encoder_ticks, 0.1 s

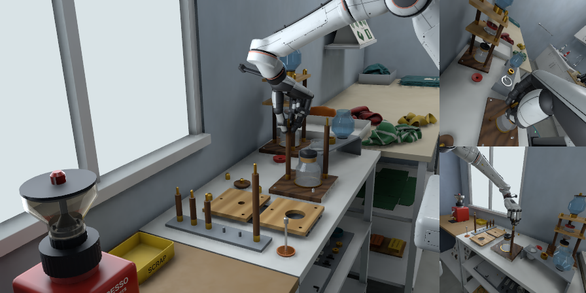R joints 3 29 87 -64 94 92, 627 -166 209, 1 -1 -100, -36 -93 0, 7, tips 21 52 176, 34 80 178, 8 80 177, -15 61 79, -31 60 72. Torso joints 531. Base. Camera 121 1099 593, 50 -81 -31, -86 -51 -5
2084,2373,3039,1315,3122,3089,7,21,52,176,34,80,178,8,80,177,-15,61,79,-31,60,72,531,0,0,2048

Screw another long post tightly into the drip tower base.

2107,2481,2869,1292,3374,3130,0,24,67,171,32,72,175,8,75,175,-15,62,79,-31,60,72,531,0,0,2048
